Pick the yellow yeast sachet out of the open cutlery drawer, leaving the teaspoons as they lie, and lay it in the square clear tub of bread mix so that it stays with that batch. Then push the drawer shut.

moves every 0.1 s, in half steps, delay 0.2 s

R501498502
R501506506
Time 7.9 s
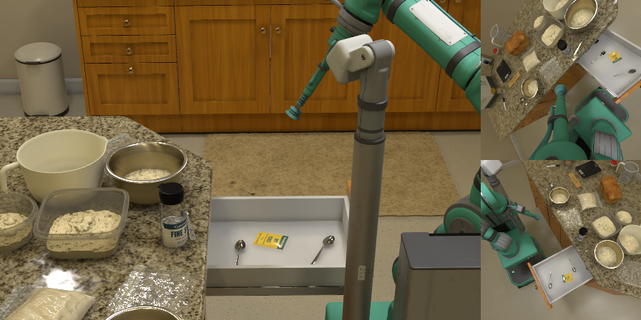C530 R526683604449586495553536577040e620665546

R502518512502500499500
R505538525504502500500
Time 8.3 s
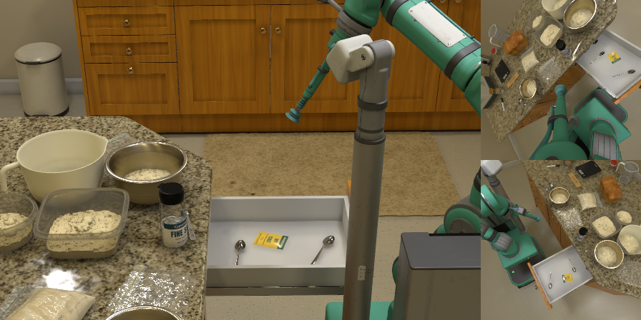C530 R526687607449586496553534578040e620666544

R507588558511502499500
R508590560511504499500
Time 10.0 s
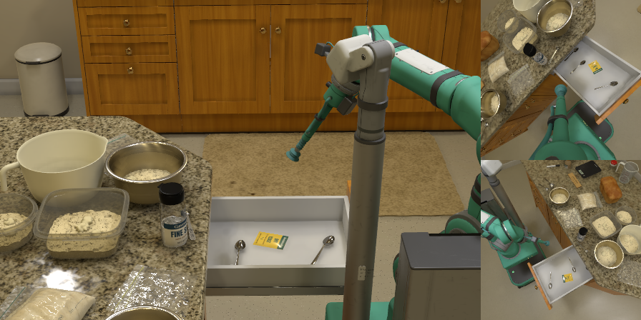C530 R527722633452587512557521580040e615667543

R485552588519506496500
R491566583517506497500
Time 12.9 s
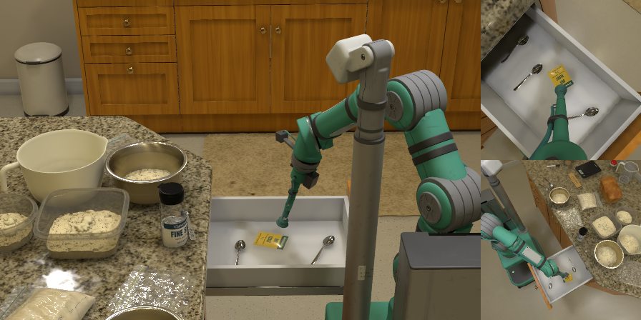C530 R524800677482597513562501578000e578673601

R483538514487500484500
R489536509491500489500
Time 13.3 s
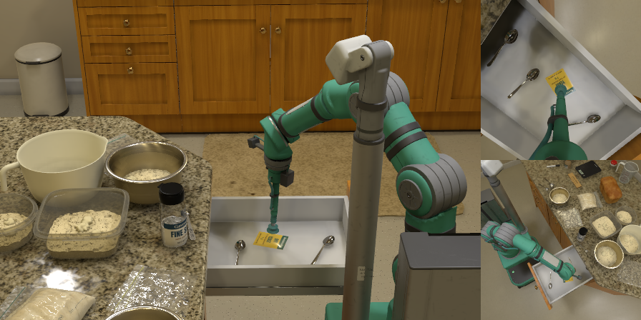C530 R519809681498600501562501578000e566681615

R500530500500500500500
R500522500
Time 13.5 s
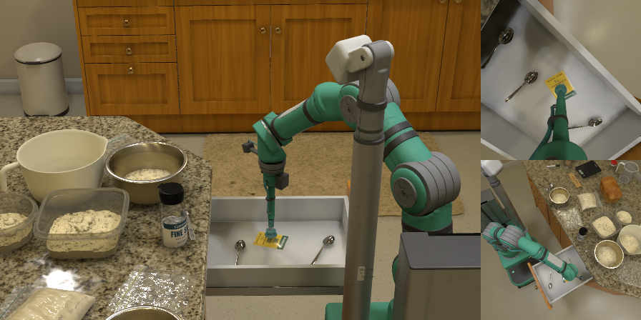C530 R518813682500600500562500578000e565683617

Re502518499
R502508499
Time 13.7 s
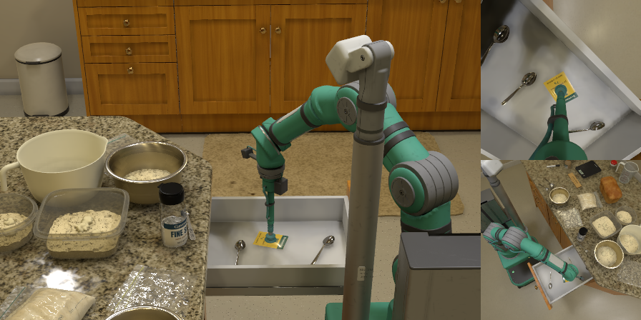C530 R518816682500600500562500578000e564684618

R502500499
R502484499
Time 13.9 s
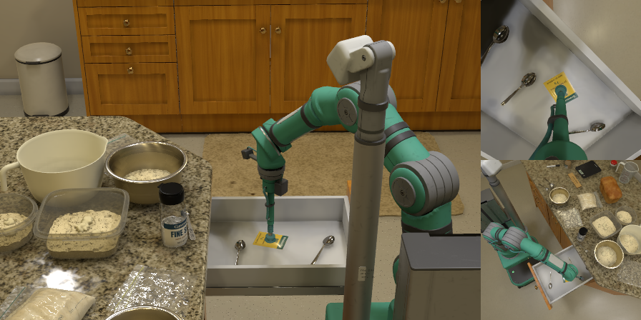C530 R518816682499600500562500578000e564685617

R500460500500500500500
R498438501503500505500
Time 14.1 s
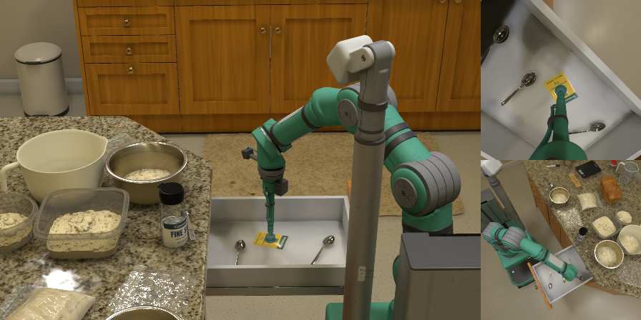C530 R518815682500600500562500578000e565684617

R496428500507500512500
R493422499511500516500
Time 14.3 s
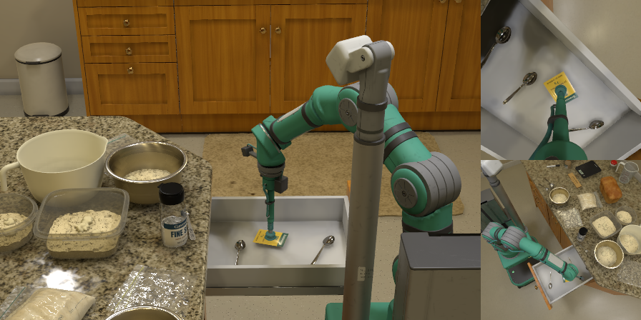C530 R518810682499600501562500578000e567681614

R489420501514500522500
R488420502516500525500
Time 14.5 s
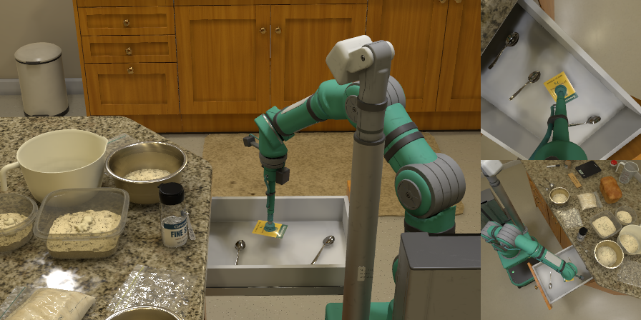C530 R517802682494600504562501578000e571677609

R488420502517500527500
R487420501518500529500
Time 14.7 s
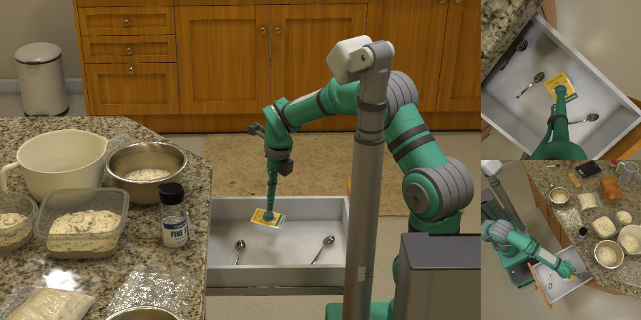C530 R516791682483598512562501578000e577673602

R487422501518500529500
R487424501517500527500
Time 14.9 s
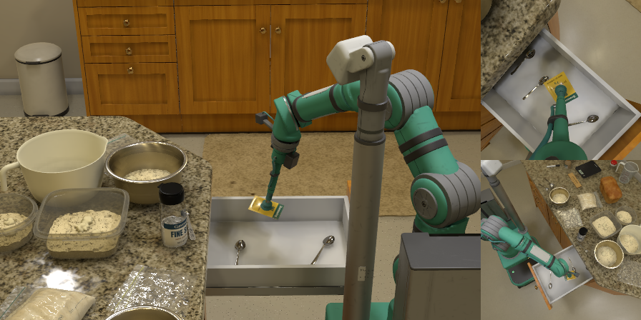C530 R514785682475595517562502578000e582670594

R487430501515500523500
R489440501513500520500
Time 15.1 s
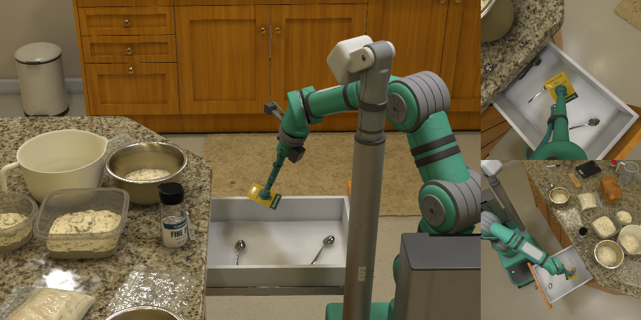C530 R513776682465591524562503578000e587669587

R492458502511500515500
R495476503507500508500
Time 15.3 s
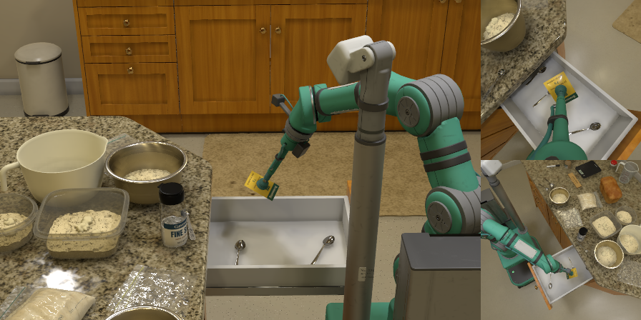C530 R512769682458586529562504579000e591668582

R497490502502500503500
hold
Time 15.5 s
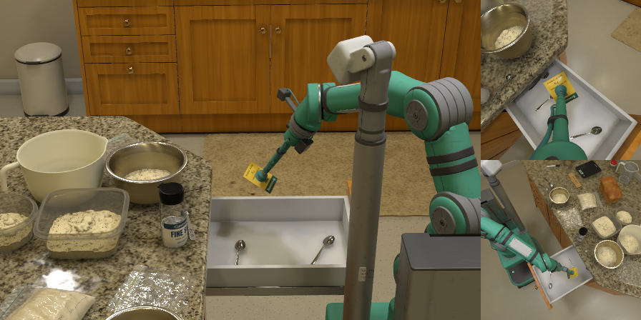C530 R511765682454582532562504579000e592668579

R499500503
hold
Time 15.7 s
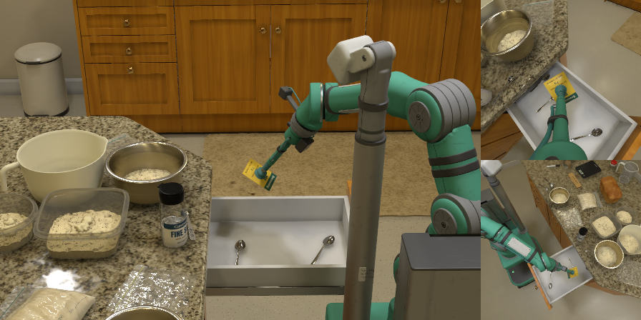C530 R511764682453582533562504579000e592668579

hold
hold
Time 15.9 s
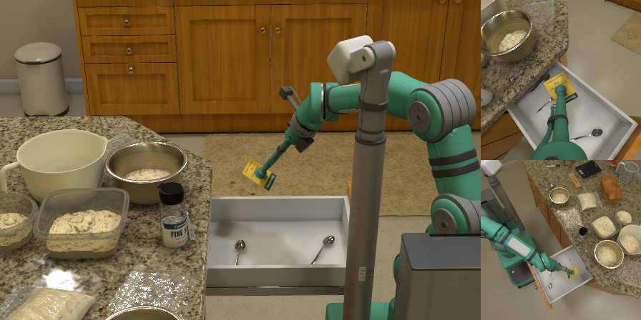C530 R511764682453582533562504579000e592668579

hold
R497502504
hold
R499500503
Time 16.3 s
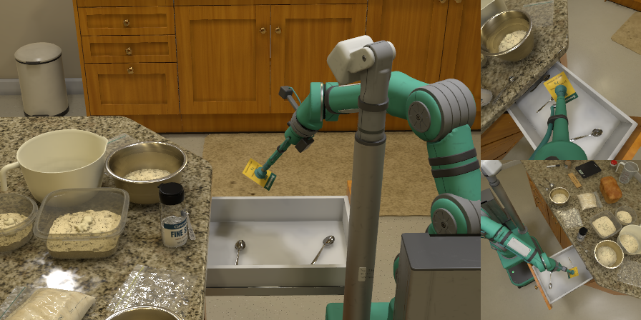C530 R511764682453582533562504579000e592668579

hold
hold
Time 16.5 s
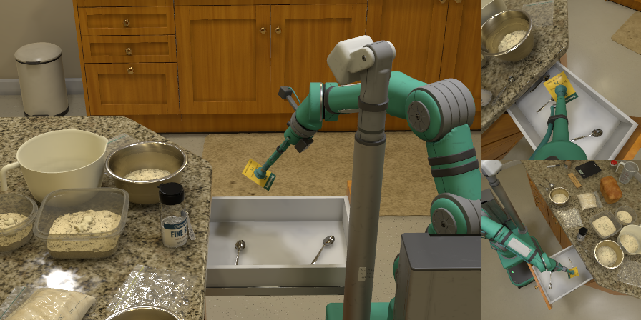C530 R511764682453582533562504579000e592668580

R496494500500498500500
R490482499
R480460493502498499500
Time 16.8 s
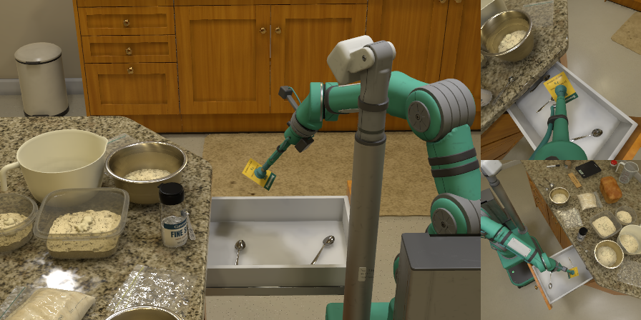C530 R510764682453582532561504579000e592668579

R470436487502496499500
R462418485502494499500
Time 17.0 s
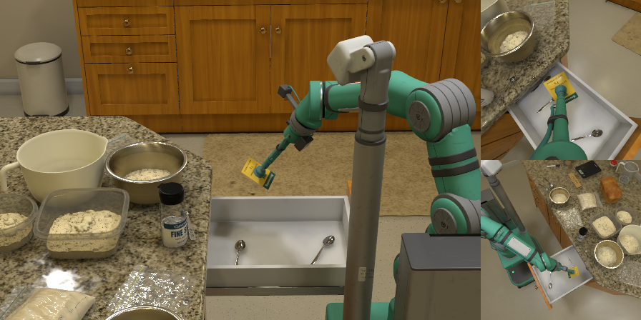C530 R509761681453582532561504579000e593667579

R455410481499492498500
R447408479499492498500
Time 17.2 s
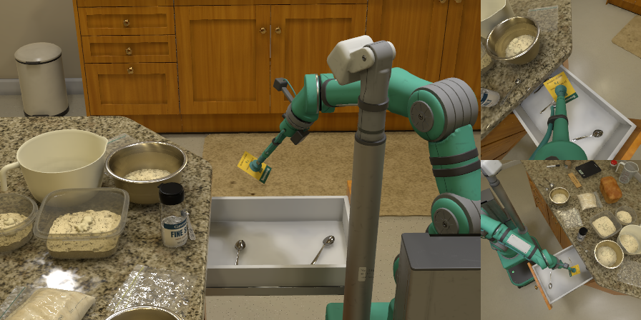C530 R506753680452582533559503580000e593666577

R440412474500492500500
R429426471500492500500
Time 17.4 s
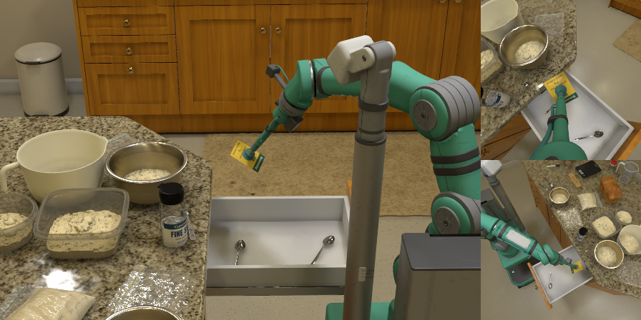C530 R499741677452582531557502582000e593665577

R419440465499492498500
R410458461498492497500
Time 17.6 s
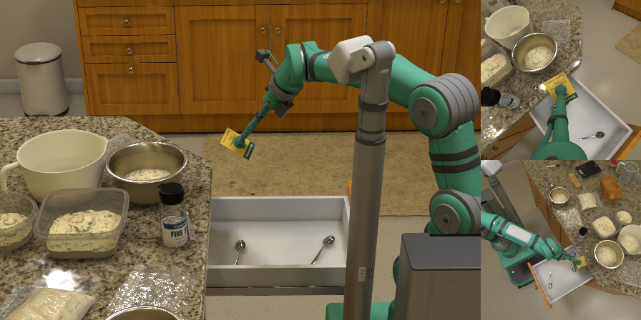C530 R494734674452582530555501584000e592664578

R404472460498492497500
R401486459497492499500
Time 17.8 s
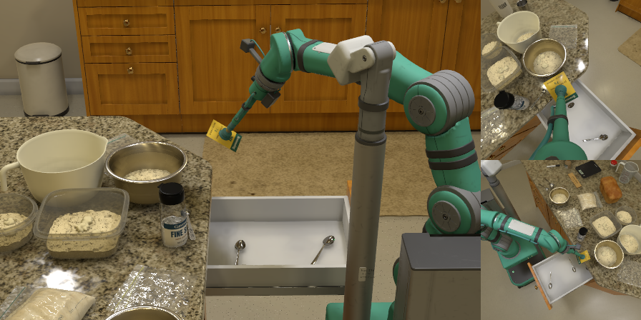C530 R485728670452583529553501585000e588664581

R400494455497492499500
R400498455496492497500
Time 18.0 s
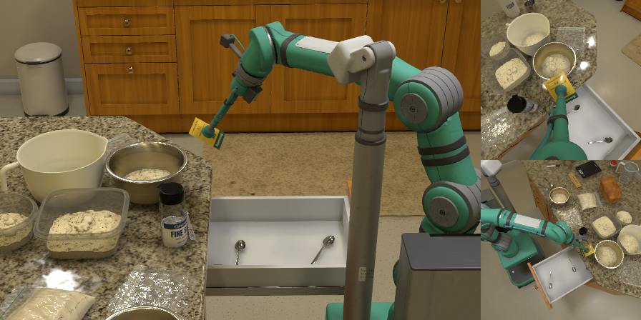C530 R474726665453584527550500586000e582664584

R400502457496492497500
R399502458496492497500
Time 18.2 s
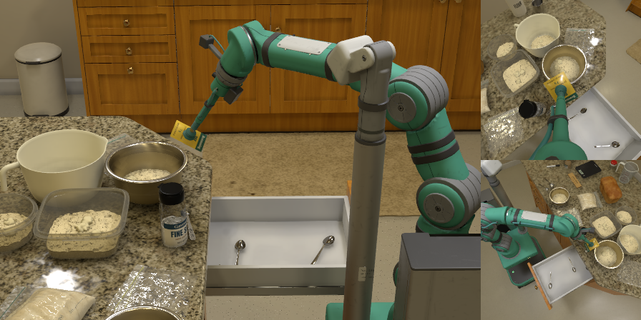C530 R463725660454585525548501588000e576665587

R400500455497492499500
R400500457497492499500
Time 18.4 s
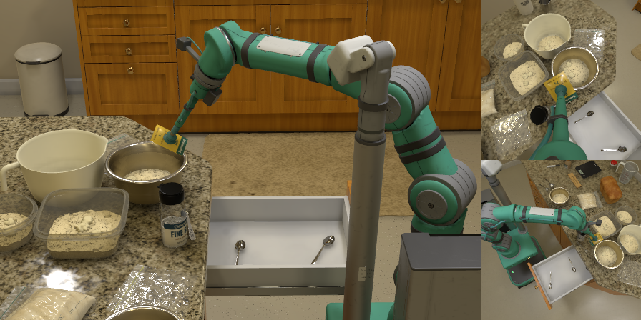C530 R450725654455586522545501589000e567667590

R403498458495494498500
R409502459495494498500
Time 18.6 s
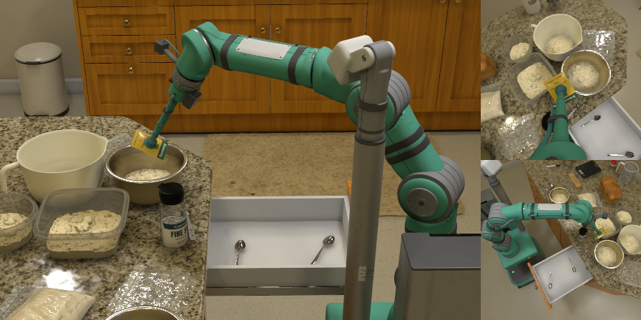C530 R442726650455587520543501590000e559670592

R418508463496494497500
R424512467498494497500
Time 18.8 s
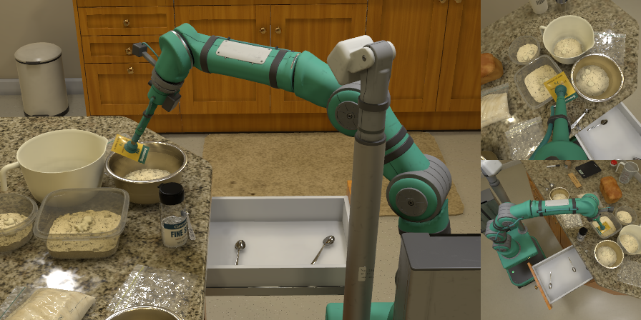C530 R431725645456588517541503591000e549674593

R432530472497494495500
R438552475496496493500
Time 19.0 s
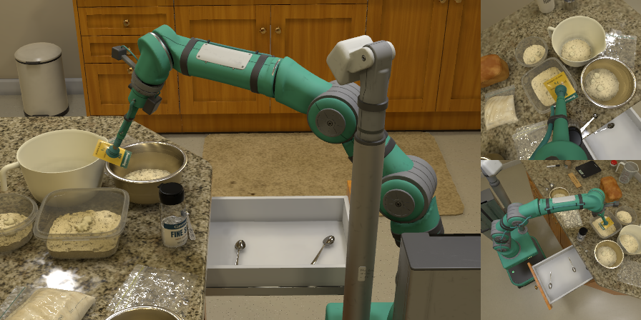C530 R423726641457589516539503592000e541679595

R450572480494496490500
R466590485494498485500
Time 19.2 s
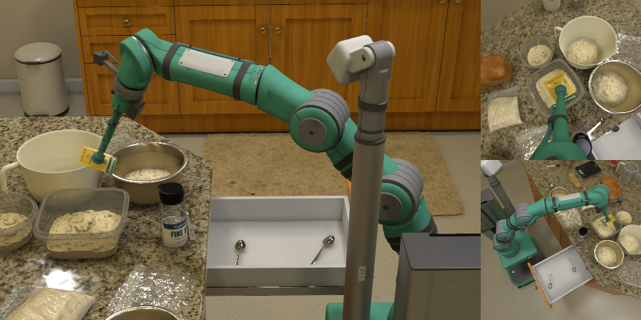C530 R415731638459590514538503593000e532686596

R480598493494500485500
R489596497495500487500
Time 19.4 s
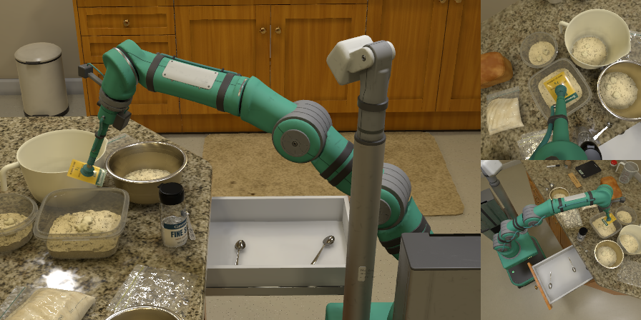C530 R410739635464592511537503593000e525693597

R494580497497500490500
R496562497499500494500
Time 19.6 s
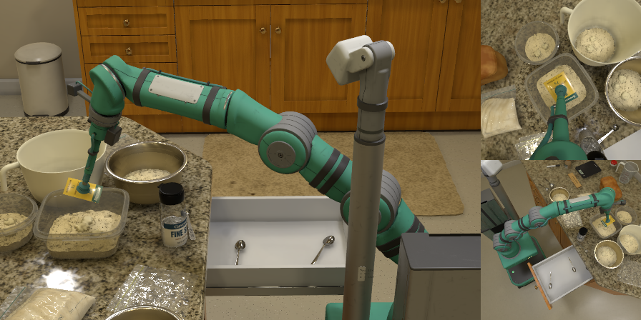C530 R409750635469595510537503593000e521698598

R499546498
R501540502499500498500
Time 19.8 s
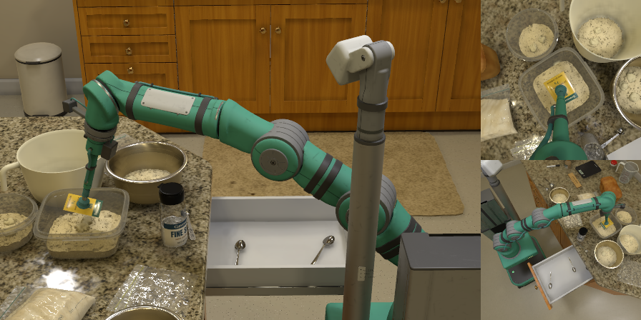C530 R408759634473596509537502593000e519701598

R501534502
R501530502
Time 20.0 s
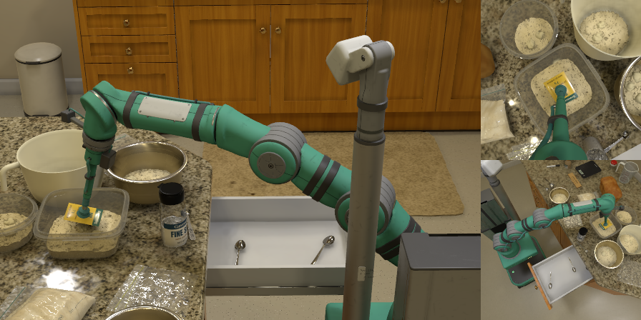C530 R408764634473596509537502593000e519701598

R500520500
hold
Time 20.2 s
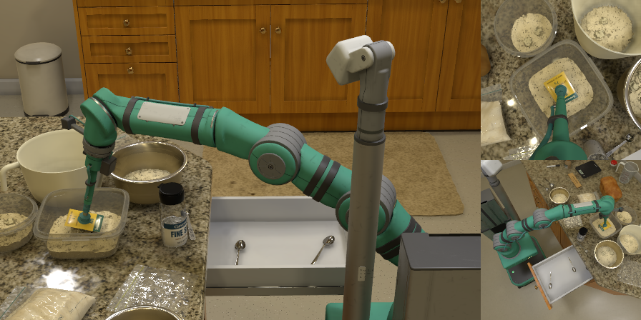C530 R408768634474596508537502593000e519702598

R501500502500500500530
hold
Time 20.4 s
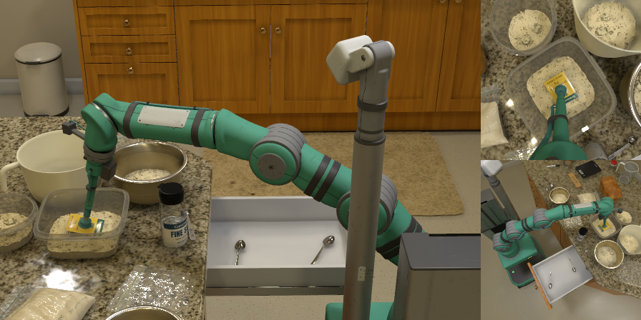C530 R408769634474596508537502593000e519702598

hold
hold
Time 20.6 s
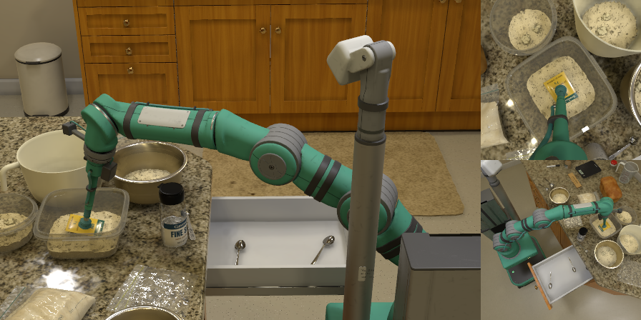C530 R408769634474596508537502593000e519702598

hold
hold
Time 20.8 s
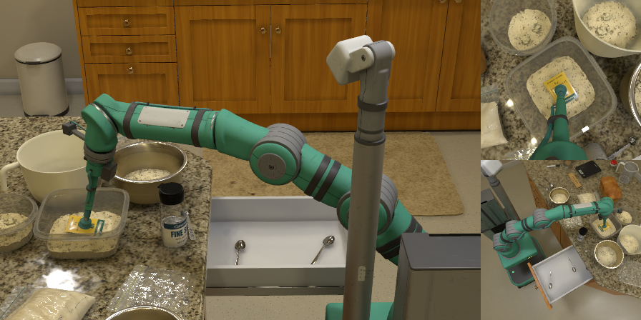C530 R408770634474596508537502593040e519702598

hold
R502498499
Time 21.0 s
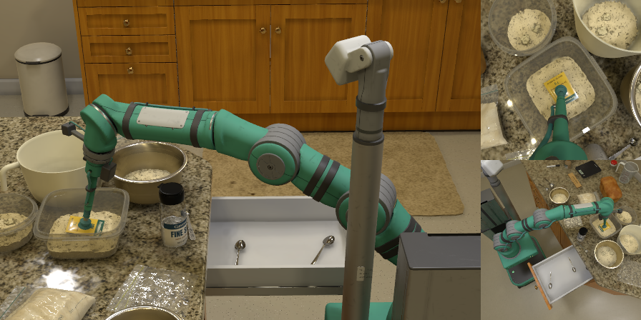C530 R408769634474596508537502593040e519701598

hold
hold
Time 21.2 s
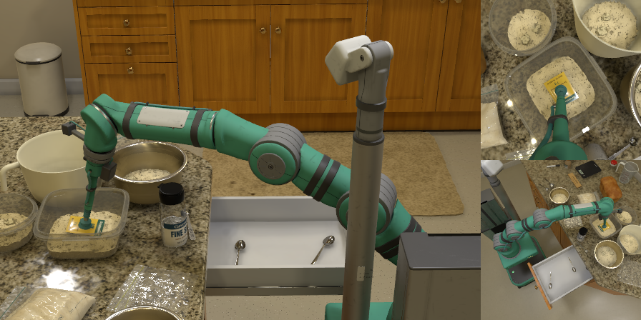C530 R408769634474596508537502593040e519701598

hold
hold
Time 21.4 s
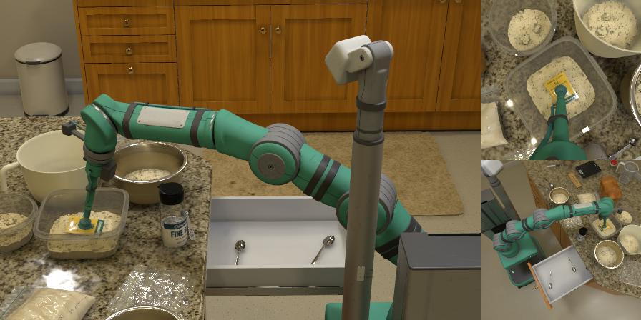C530 R408769634474596508537502593040e519701598

hold
R504496500
